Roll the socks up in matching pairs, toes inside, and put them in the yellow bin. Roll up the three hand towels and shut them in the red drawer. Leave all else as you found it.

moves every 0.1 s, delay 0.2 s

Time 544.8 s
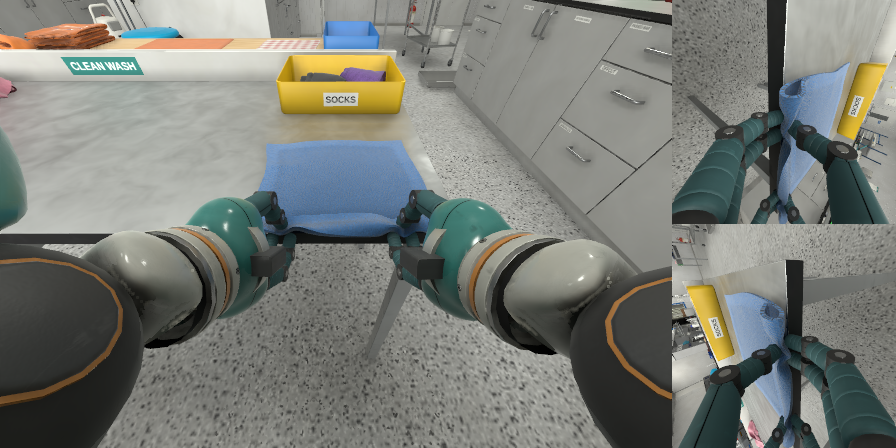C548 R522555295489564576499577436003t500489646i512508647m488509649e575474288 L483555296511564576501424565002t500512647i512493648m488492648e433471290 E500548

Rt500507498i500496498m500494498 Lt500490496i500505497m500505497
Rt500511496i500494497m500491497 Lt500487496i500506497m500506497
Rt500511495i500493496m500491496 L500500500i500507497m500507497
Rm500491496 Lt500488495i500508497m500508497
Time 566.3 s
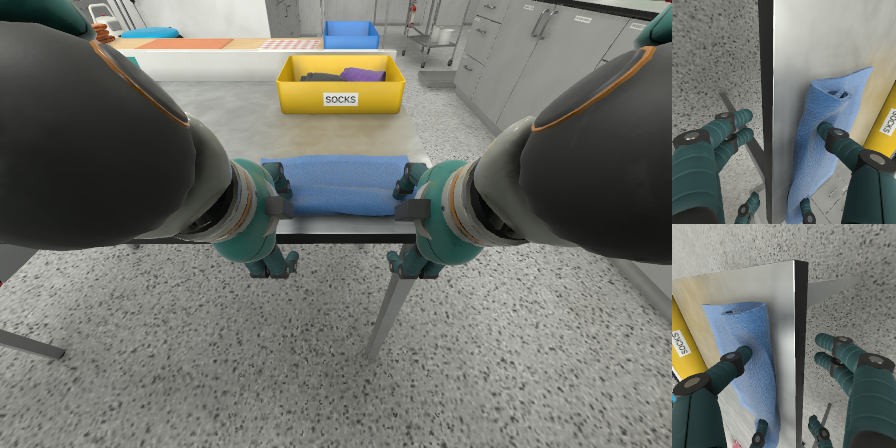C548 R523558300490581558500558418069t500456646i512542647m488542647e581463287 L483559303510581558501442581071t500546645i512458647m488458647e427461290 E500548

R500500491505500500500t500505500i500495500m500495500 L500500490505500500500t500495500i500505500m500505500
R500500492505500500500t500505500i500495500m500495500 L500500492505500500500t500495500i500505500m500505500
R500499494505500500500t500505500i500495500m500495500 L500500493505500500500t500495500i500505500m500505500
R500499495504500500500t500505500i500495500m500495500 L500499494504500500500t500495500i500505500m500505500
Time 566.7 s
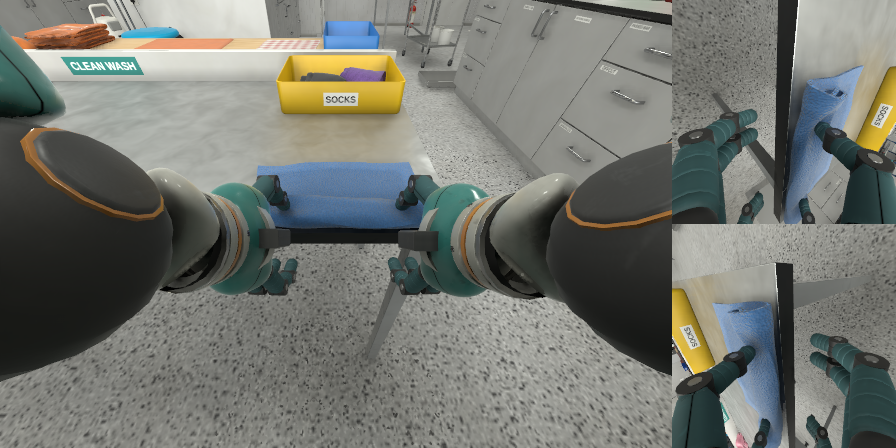C548 R523558296490575565500565424059t500460646i512536647m488536647e579468288 L483559297510575565501435576062t500542646i512464647m488464647e430466290 E500548

R500499496504500500500t500505500i500495500m500495500 L500499496504500500500t500495500i500505500m500505500
R500499498504500500500t500505500i500495500m500495500 L500499498504500500500t500495500i500505500m500505500
R500499499503500500500t500506500i500495500m500495500 L500499500503500500500t500495500i500505500m500505500
R500499500503500500500t500506500i500495500m500495500 L500499501503500500500t500495500i500505500m500505500
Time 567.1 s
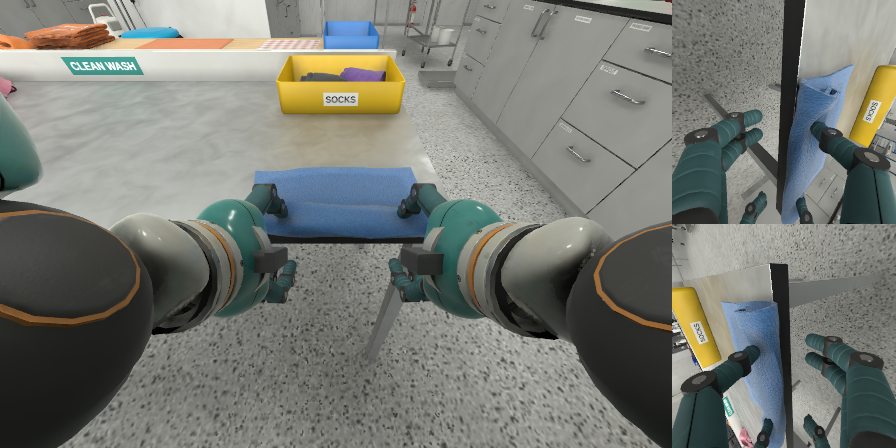C548 R523558293490571570500570429049t500465646i512531647m488531647e577472288 L483558295510571570500430571052t500538646i512469647m488469647e432469290 E500548

R499499501503500500500t500506500i500495500m500495500 L500499502503500500500t500495500i500505500m500505500
R500499502503500500500t500506500i500495500m500495500 L500498502503500500500t500495500i500505500m500505500
R500498502t500506500i500495500m500495500 L500498502t500494500i500505500m500505500
R500498502502501500500t500506500i500495500m500495500 L500499501502500500500t500494500i500505500m500505500
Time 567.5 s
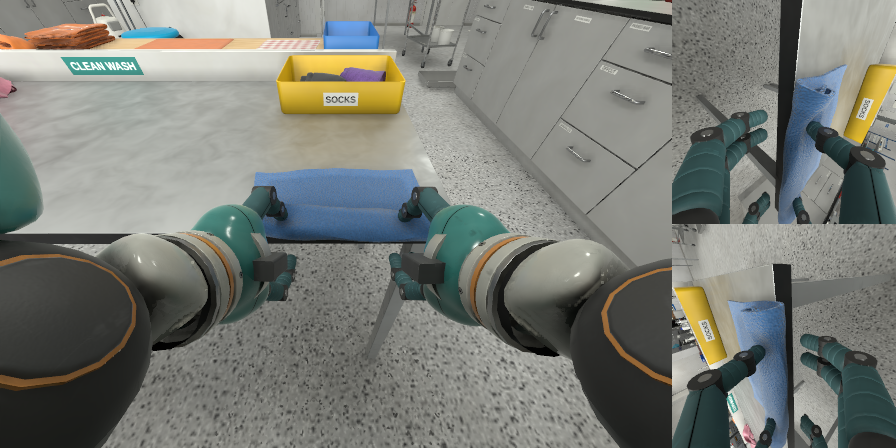C548 R523557293490567573500574432037t500471646i512525647m488525647e576474288 L483558295510567573500426568041t500533646i512475647m488475647e433471290 E500548

R500498502502501500500t500507500i500495500m500495500 L500498502502500500500t500494500i500505500m500505500
R500498501502500500500t500507500i500495500m500495500 L500498502502500500500t500494500i500505500m500505500
R500498502t500507499i500495500m500495500 L500498502t500494500i500505500m500505500
R500498501t500507499i500494500m500494500 L500498501t500494500i500505500m500505500
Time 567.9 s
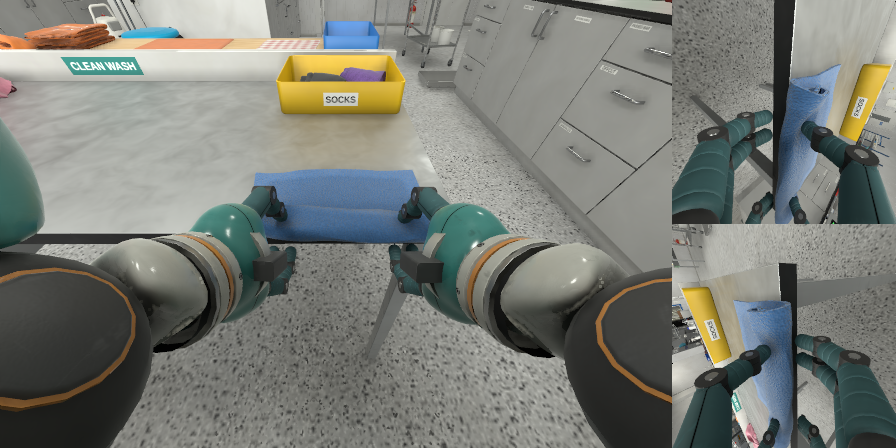C548 R523556294490565575499576435025t500478646i512520647m488520647e576474288 L483557296511565575500424565030t500527646i512480647m488480647e433471290 E500548

R500498501t500507499i500494500m500494500 L500498501t500494500i500505500m500505500
R500498501i500494500m500494500 L500498500t500493499i500506500m500505500
R500498500t500506500i500494500m500494500 L500498500t500493499i500506500m500505500
R500498500t500506499i500493499m500494499 L500498500t500493499i500506500m500505500
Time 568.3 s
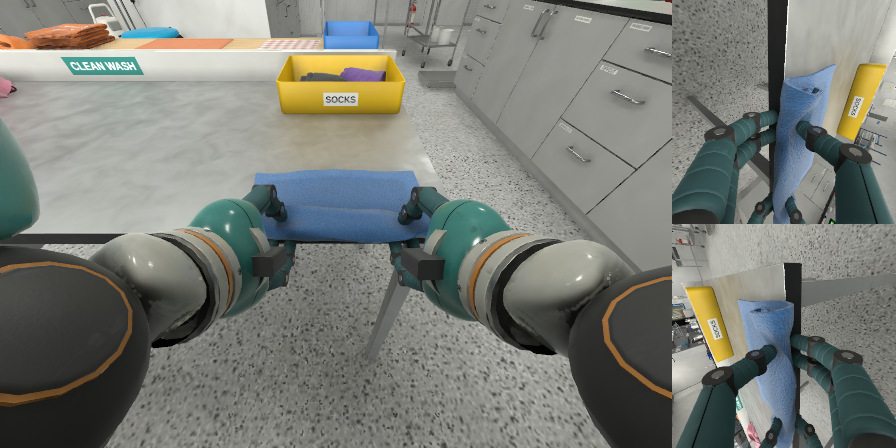C548 R523555295490564576500576436013t500484646i512514647m488514647e576474288 L483556297511564576500424564018t500521646i512486647m488486647e433471290 E500548

R500498500t500502499i500493499m500493499 L500499500i500506500m500506500
Ri500492499m500493499 L500499500t500496499i500507499m500506499
Ri500492499 Lt500498499i500508499m500507499
Ri500492499m500493499 Li500508499m500507499
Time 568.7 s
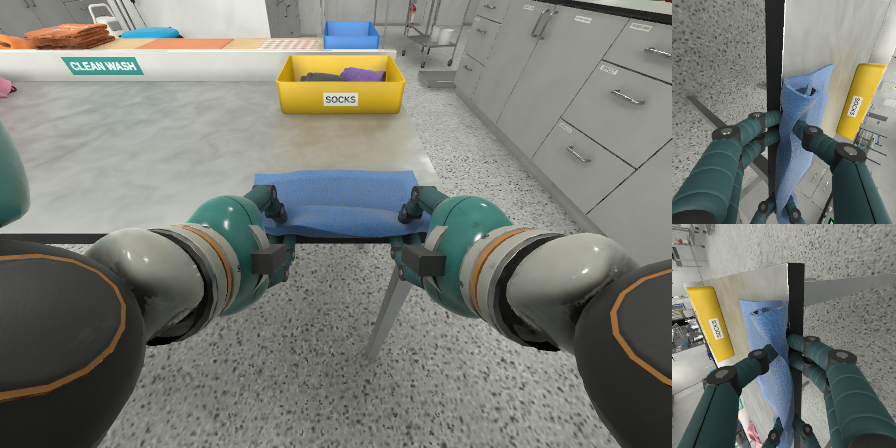C548 R523554295490564576500576436008t500485647i512510648m488510647e576473288 L483555297511564576500424564010t500518646i512490648m488490647e433470290 E500548

Ri500492498m500493499 Li500507499
Ri500496498m500498499 Li500502498m500507499
Rt500509497i500494497m500496498 Lt500492497i500506497m500504498
Rt500513495i500492496m500493496 Lt500489496i500508496m500505497
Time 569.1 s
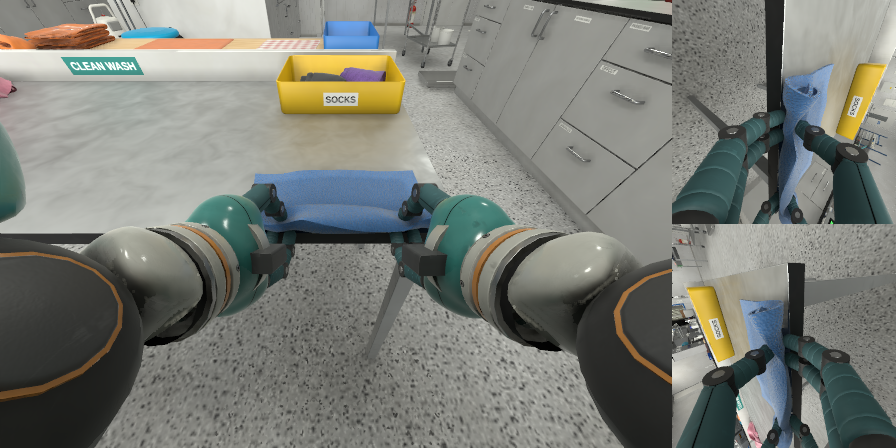C548 R523554295490564576500576436008t500482647i512506648m488506648e576473288 L483555296511564576500424565009t500520647i512494648m488494647e433470290 E500548

R500500500t500514495i500491496
Lt500490497
hold
R500499501498500500500 L500498501498500500500e502493501
R500496502495500500500 L500495502495500500500e497485501
R500492503490500499500 L500492503490500500500t500490497
R500489505485500499500 L500490504485500500500t500489496i500508496m500507497
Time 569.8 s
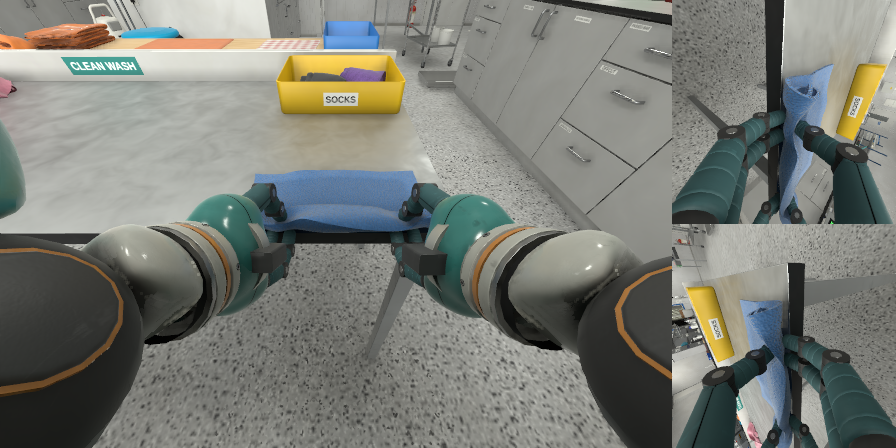C548 R523554295490565575500576435006t500482647i512506648m488505647e576472288 L483554297510565575500424565008t500519647i512494647m488495647e433469290 E500548

R500490506482500500500e514461498 L500490504482500500500t500488496i500509496
R500491506481500500500e513461496 L500490505482500500500
R500492506482500500500e511465495 L500492506482500500500
R501493506482500500500e508468494 L501493506482500500500
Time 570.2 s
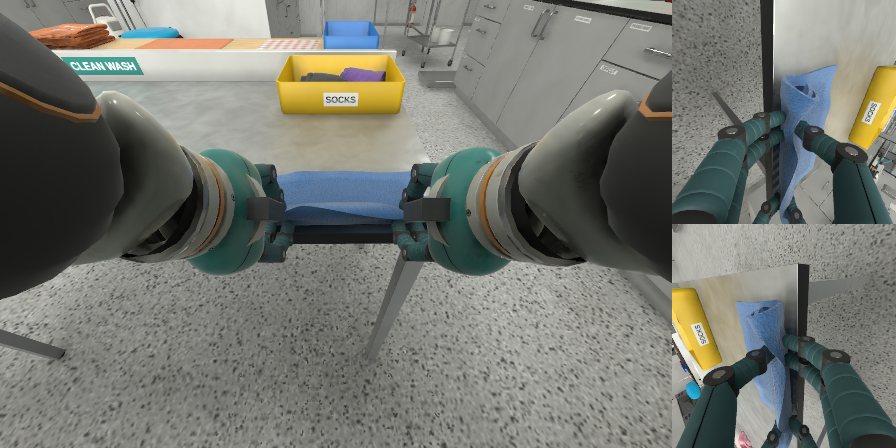C548 R523550296491579561500561421006t500483647i512506648m488506647e581459287 L483551298510579561500439579007t500519646i512494647m488494647e427456290 E500548

R501495506481500500500e504471495 L500494506481500500500
R500495507481500500500e500473495 L500494507481500500500
R500496506481500500500e497477496 L500496506481500500500
R501496506482500500500e495482497 L500496507482500500500
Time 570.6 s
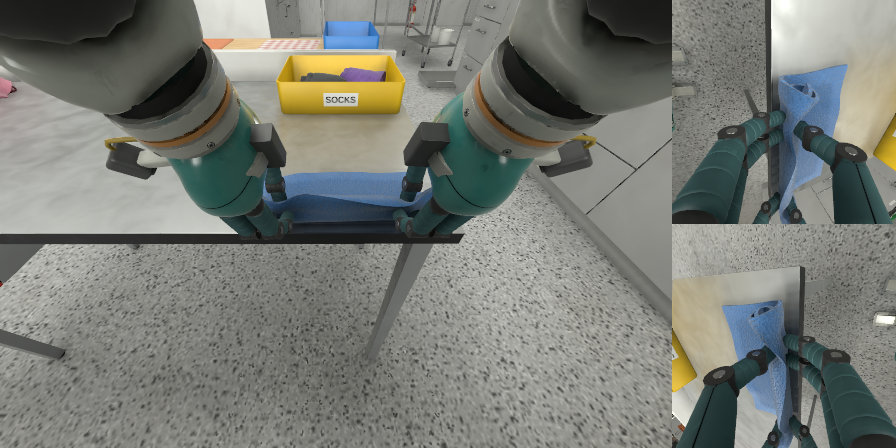C548 R523548298491592538500538407005t500484646i512507648m488506647e584445285 L483548300509592537500462593007t500518646i512494648m488494647e423443287 E500548

R501498506481500500500 L500498507482499500500
R500498507481501500500 L500498508482499499500
R500498507481501501500 L500498507482499499500
R500499506481501501500 L500498507482499500500
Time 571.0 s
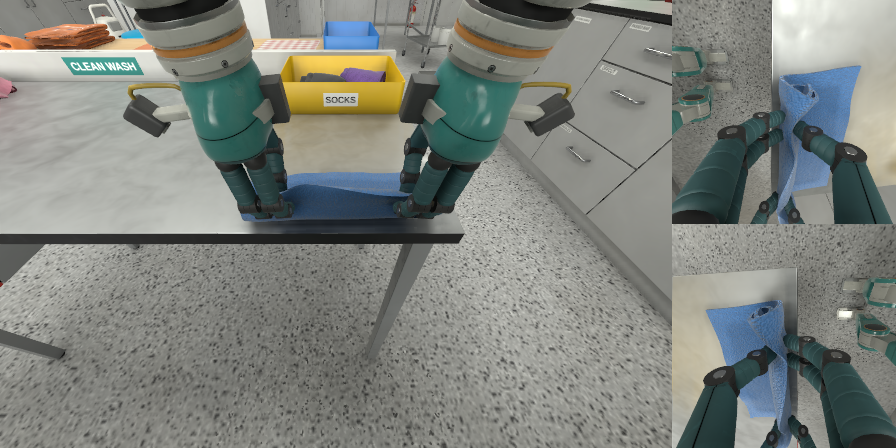C548 R523546301490599511499511401005t500485646i512507648m488507648e583438284 L483547303509599511500489599007t500517646i512494648m488493648e425437286 E500548

R501499506482501500500 L501499507482499500500e500523505
R500500507482501500500 L500500508481499499500e504524505
R500500508481502501500 L500500509481499499500
R500501508481502501500 L500501509482499499500
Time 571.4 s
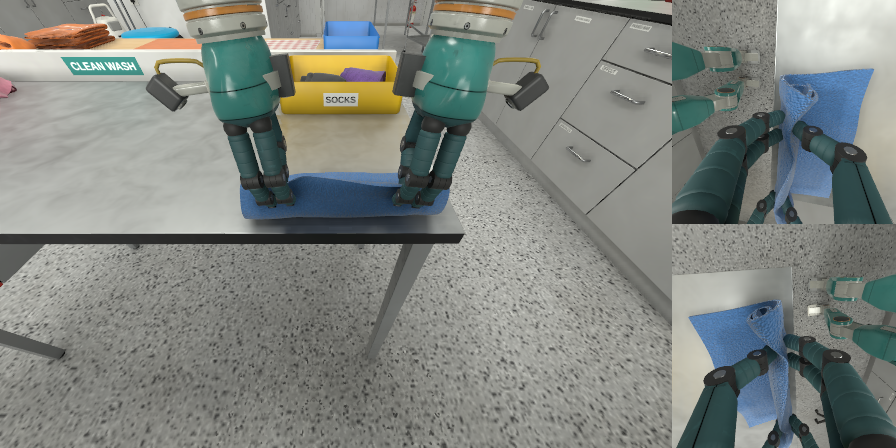C548 R523545304490598485497485401005t500485646i512507648m488507648e584445285 L483546306510598485498515599007t500517646i512493648m488493648e423445287 E500548

R500503508481502501500e483527507 L500503509482499499500
R500504509482502501500e478527506 L500504510482498499500
R501505510483502501500 L500505512483498499500
R501506511484502501500t500509497 L500506513484498499500
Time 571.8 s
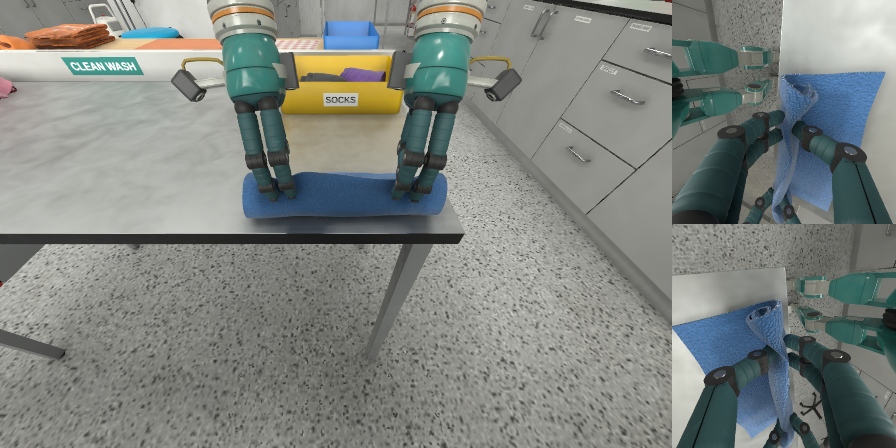C548 R523546307488590458495458410005t500486646i512507648m488507648e579457288 L483546309512590458496542591007t500516646i512493648m488493648e427458290 E500548

R500508510486502501500 L500508511486498499500
R500507508490502501500 L500507509490498500500
R500504505494501500500 L499504505495499500500
L499502501498500500500
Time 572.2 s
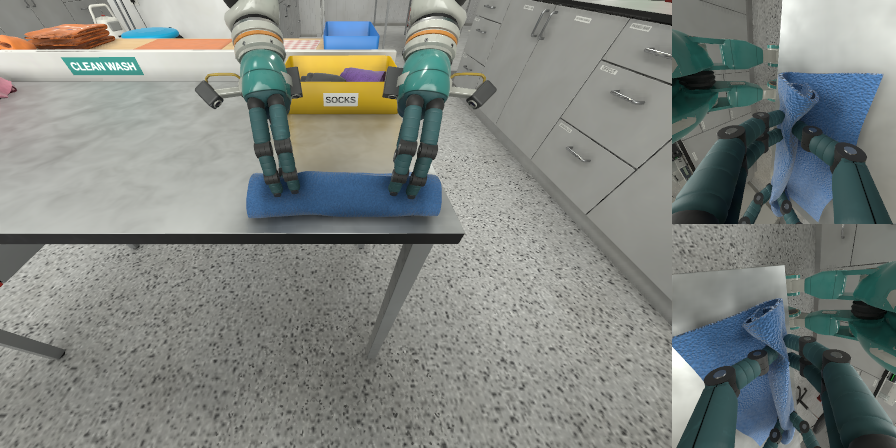C548 R523548311485577438494437423005t500486646i512507648m488507648e566471289 L484548313515577438495563577006t500516645i512493648m488493648e441473290 E500548

hold
hold
hold
hold
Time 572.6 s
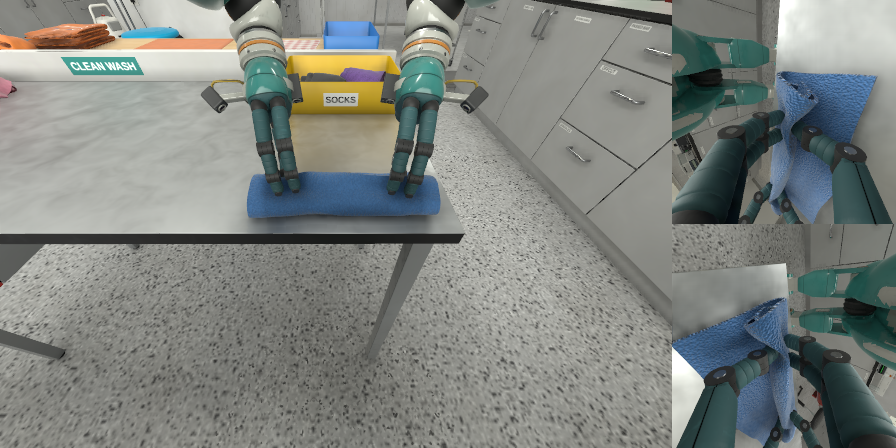C548 R523549313484574435493433426005t500486646i512507648m488507648e561476289 L484549314515574434494567574006t500516645i512493648m488493648e447479289 E500548

R501501502505499500500t500507497i500492496m500493497 L499501502505500501500t500493497i500508496m500506496
R501502504509499500500t500498499i500504498m500504499 L499502504509501501500t500501499i500496498m500496498
R501501505511499499500t500489500i500516498m500516499 L499501505511501501500t500510500i500484499m500484499
R501501504512499499500t500486500i500520499m500520499 L500501504511501501500t500512500i500480498m500481499
R501499505512499499500t500486500i500520499m500519499e514479501 L500498504511501500500t500512500i500481499m500481500
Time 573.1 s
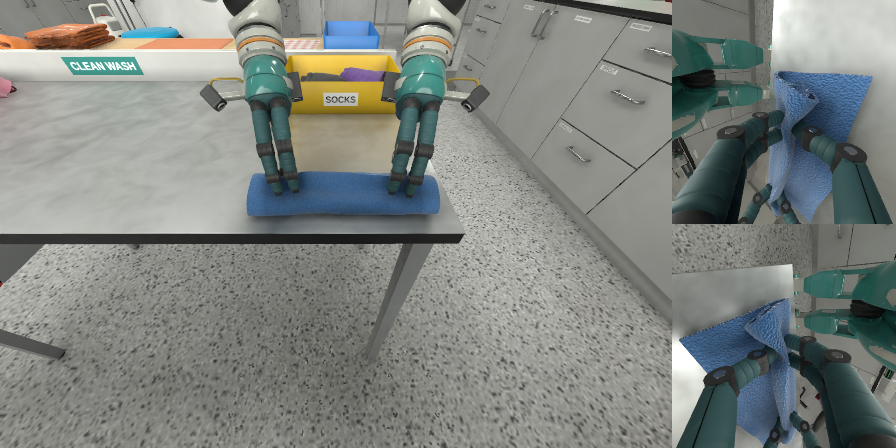C548 R523549313485578440494438422006t500485645i512508648m488508648e564473289 L483550315514578439494562578008t500517645i512492648m488491647e443475289 E500548

R500499505511499499500t500493500i500510500m500510500e511480501 L500499504511501500500t500506500i500490500m500490500
R499499505511499499500t500498500e510483500 L500499504511501501500i500496500m500496500
R500500505511499500500e511485499 L500500504511501501500
R500498506511499500500i500499500m500499500 L500498506512501500500
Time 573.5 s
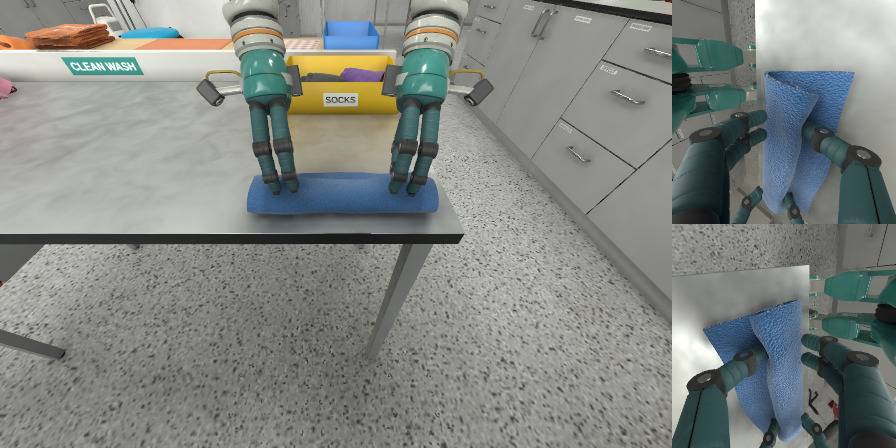C548 R523550315487587452494451413039t500471645i512527647m488527647e571465289 L483550317513586451495550587038t500528645i512474646m488473647e435467290 E500548

R500500505511499499500m500499500 L500500504511501500500
R500500505511498499500 L500500504511501500500
R499499505511498500500 L500499505511501500500
R500499505511499500500 L501499505511501501500
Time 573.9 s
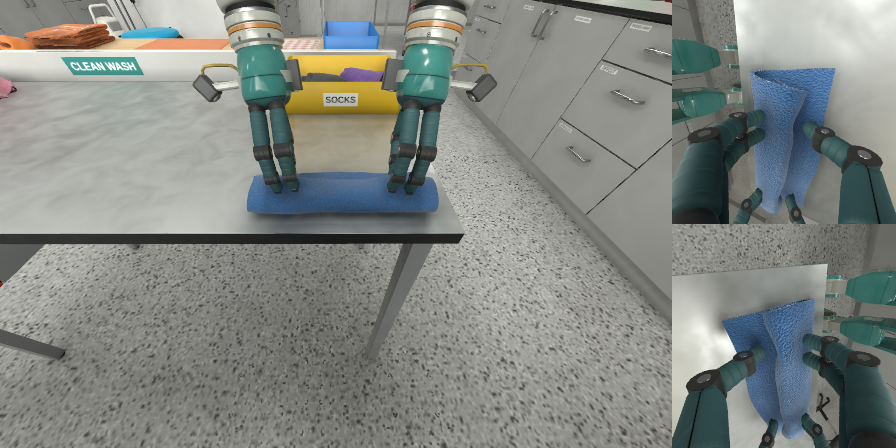C548 R523550318489594469496468405041t500471646i512528647m488528647e575459289 L483550320511594469497532595041t500530645i512472646m488472647e430461290 E500548

R500499505511499500500 L501499505511501501500
R500498505511499500500 L500498504510502500500
R500498503509499499500e501486498 L500498503509501500500
R499499503506499500500 L500500503506501500500
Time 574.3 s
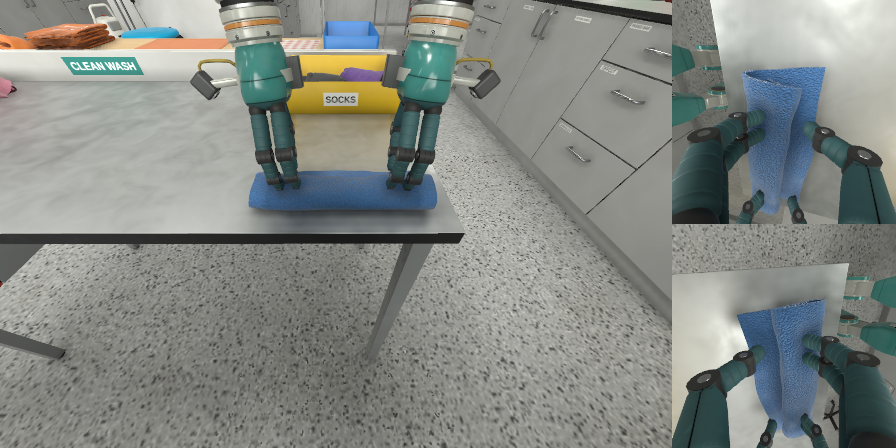C548 R523549321489598484498484401040t500471646i512528647m488528647e578453288 L483550322510598485498516599041t500530645i512472646m488472647e428456290 E500548

R499500503502499500500 L500500503
L500501502500501500500
R500500501
hold
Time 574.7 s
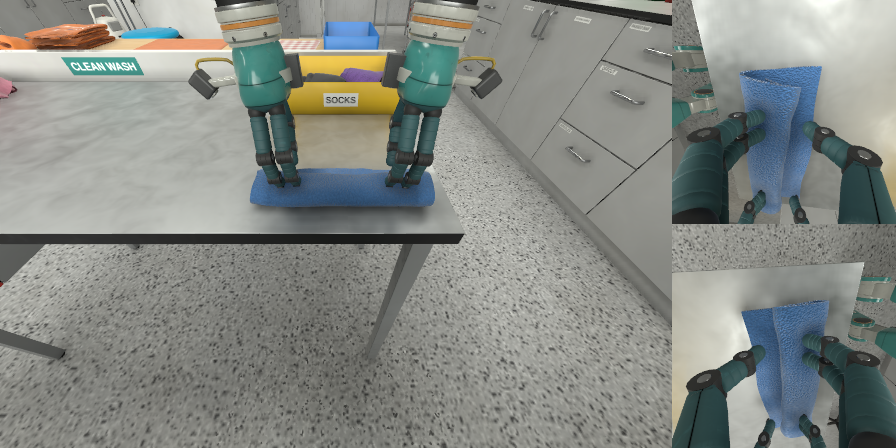C548 R523549322490599493499493400040t500471646i512528647m488528647e578450288 L483550324510599493500507600041t500530645i512472646m488472647e426453289 E500548

hold
R500498500501500500500 L500498500501500500500i500501500
R500495500503500500500 L500495499502500500500
R500491500504500500500 L500491499504500500500
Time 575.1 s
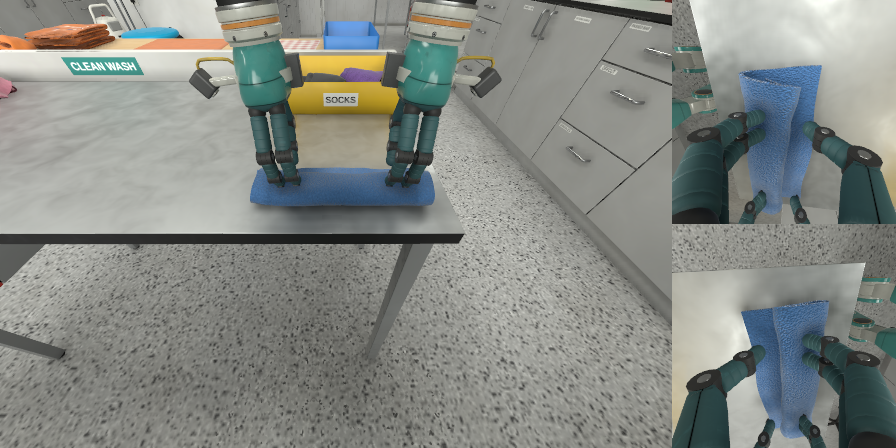C548 R523549322490599493499493400040t500471646i512528647m488528647e578450288 L483550324510599493501507600041t500530645i512472646m488472647e426453289 E500548

R500489498505500500500 L499489499505500500500
R500489498505499500500 L499489498505500500500
R500489499505500500500 L500489498505500500500
R500491499504500500500e500486497 L500491499504500500500
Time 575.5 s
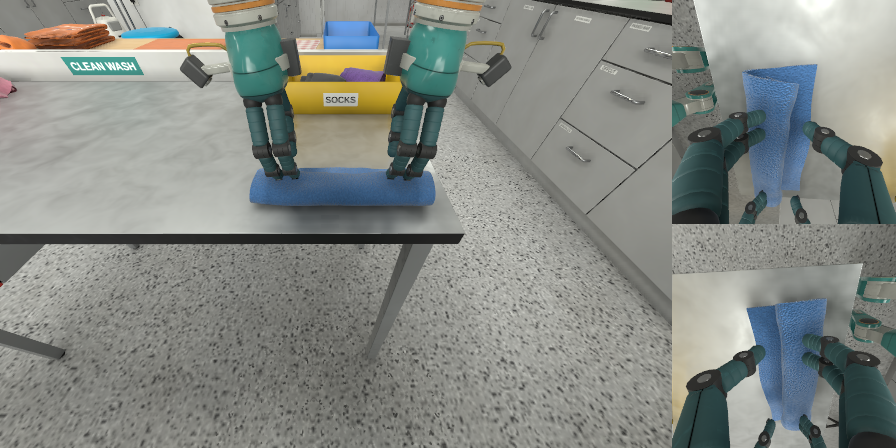C548 R523545322490599500500500400040t500471646i512528647m488528647e579446287 L483546324510599499501501600041t500530645i512472646m488472647e425449288 E500548

R500494499503500500500 L500493499503500500500
R500497499
hold
hold
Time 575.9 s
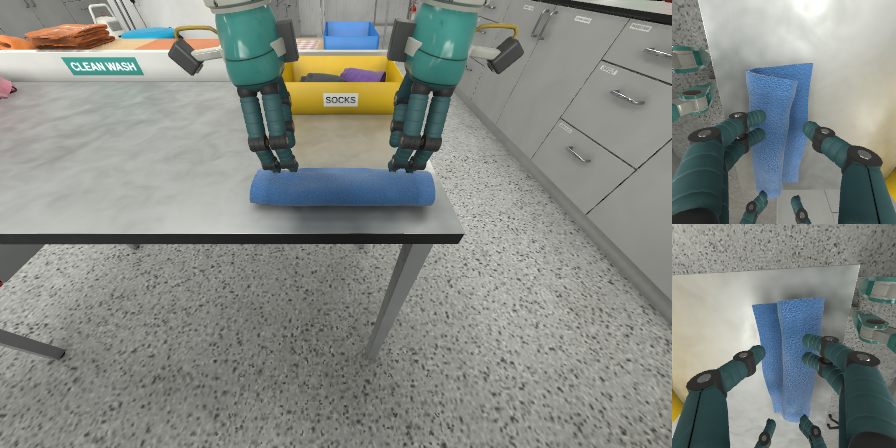C548 R523542322490599505500505400040t500471646i512528647m488528647e580441285 L483542323510599505501495600041t500530645i512472646m488472647e423445287 E500548

hold
R500498496502500500500t500492500i500508500m500508500 L500497496502500500500t500508500i500491500m500491500
R500496491504500500500t500484500i500517500m500517500 L500495490504500500500t500517500i500482500m500483500
R500495486506500500500t500478500i500522500m500522500 L500495484505500500500t500521500i500478500m500479500
R500496482507500499500 L500496481506499500500t500516500m500484500
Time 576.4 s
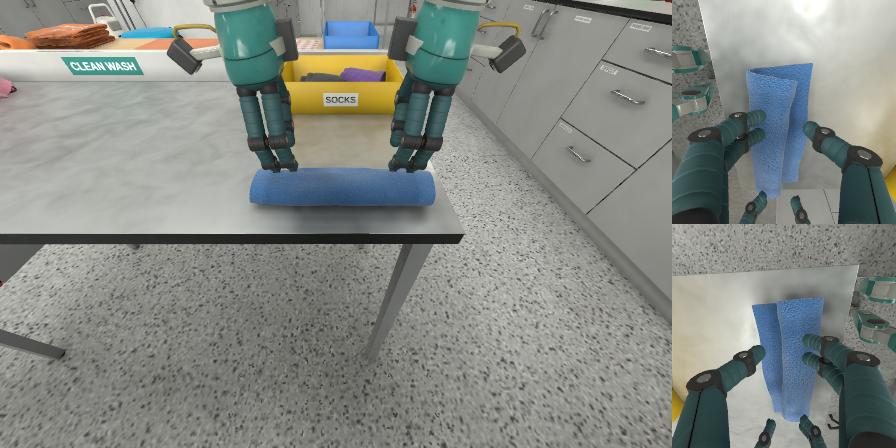C548 R523541321490599505499505400040t500470646i512528647m488528647e580440285 L483542323510599505501495600041t500530645i512472646m488471647e423443287 E500548

R499497482508500500500 L500496482507499500500e502481496
R499499482507500500500e494483496 L500498483507500500500i500496500
R500500483506500500500 L500500484506500500500
R499501485505500500500 L500501485506500500500
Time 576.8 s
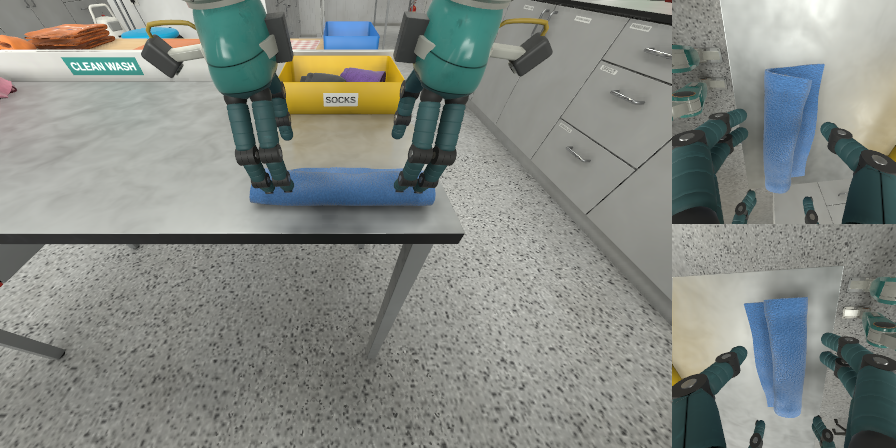C548 R523539314490598516500516401083t500449646i512550647m488549647e580432283 L483539316510598516500484599083t500551646i512451647m488450647e422436285 E500548

R500508485504500500500 L500509486504500500500
R500514486503500500500 L501514488503500500500
R500517489503500500500 L500517491503500500500
R500518493505500500500 L500519494505500500500
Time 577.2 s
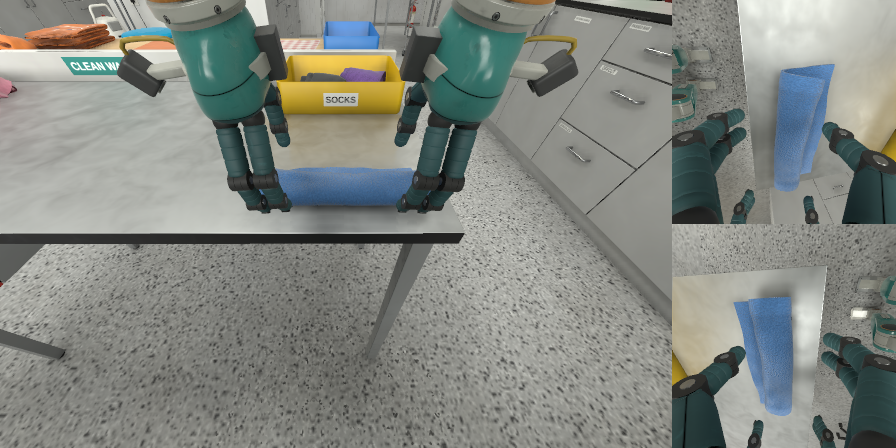C548 R523541307490597524500524403086t500448646i512551647m488550647e578430283 L483541309510597524500476597086t500552646i512449647m488449647e423434285 E500548

R501518496510500500500 L499519497510500501500
R500519498513500500500 L500519498513500501500
R499519499513500500500 L501518499513500500500
R499518501511500500500 L501517500511500499500
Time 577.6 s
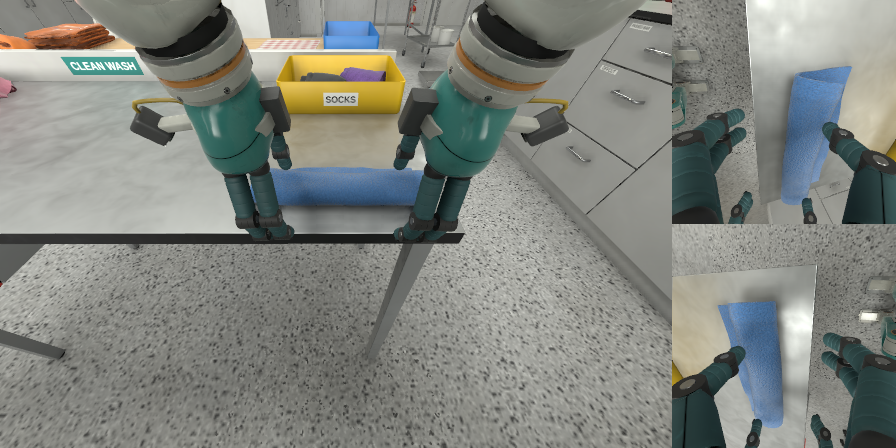C548 R523548303490594532500532405086t500448646i512551647m488551647e578438285 L483549306510594532500468595086t500552646i512449647m488449647e424441287 E500548

R499514501508500501500 L500514501508500499500
R500510500505500501500 L500510500504500500500
R500505500 L500505500502500500500
hold
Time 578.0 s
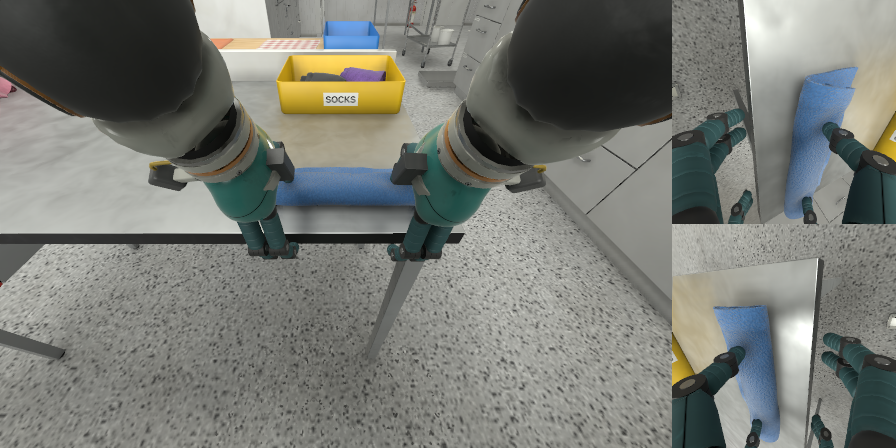C548 R523556304490588546500546411086t500448646i512551647m488551647e579450288 L484556307511588547500453588086t500552646i512449647m488449647e425452289 E500548

R500501500t500501500
hold
hold
hold
R500501495503500499500t500506500i500495500m500496500 L499502495503500501500t500492500i500505500m500504500
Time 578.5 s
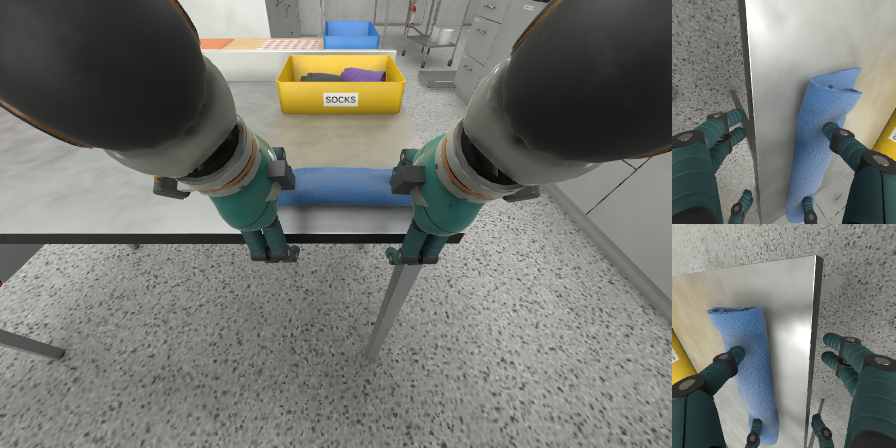C548 R523557304490587548500548412086t500447645i512551647m488551647e579452288 L484557307511587549500451587086t500553645i512449647m488449647e425454289 E500548

R500502489507500499500 L499502489506500501500
R500502487507500500500m500496500 L500502486507500500500t500493500m500504500
R500501488507500500500i500495500m500496500 L500502487507500500500t500497500i500505500m500505500
R501501490507500500500i500495500m500495500 L500502488507500500500i500505500m500505500
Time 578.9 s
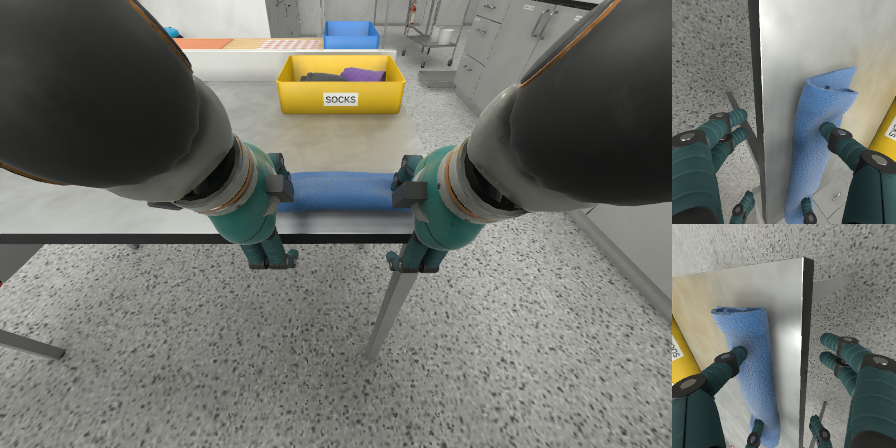C548 R523558301490584553500554416079t500451645i512547647m488548647e578455288 L483557304510584554500446584078t500548645i512453647m488452647e426456289 E500548

R500501490507500500500t500503500i500495500 L500501489506500500500t500503500i500505500m500505500
R500501491506500500500t500503500i500495500m500495500 L500500490506500500500t500503500i500505500m500505500
R500500492506500500500t500504500i500495500m500495500 L500500491506500500500i500505500m500505500
R500500492505500500500t500504500i500495500m500495500 L500500492505500500500i500505500m500505500
